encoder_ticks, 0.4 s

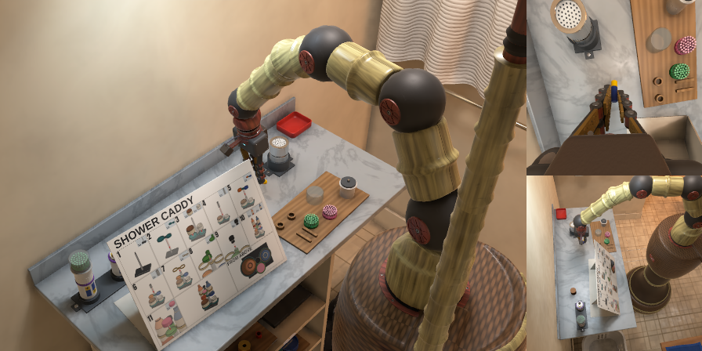R joints 25 31 53 56 -14 40 96, 591 -314 96, -7 -14 -99, -94 35 1, 13. Torso joints 412. Base. Camera -72 898 1370, 35 -65 -68, -88 -48 1
2338,2399,2655,2691,1887,2501,3136,13,412,0,0,2048

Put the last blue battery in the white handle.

2313,2403,2626,2696,2177,2532,2952,0,412,0,0,2048
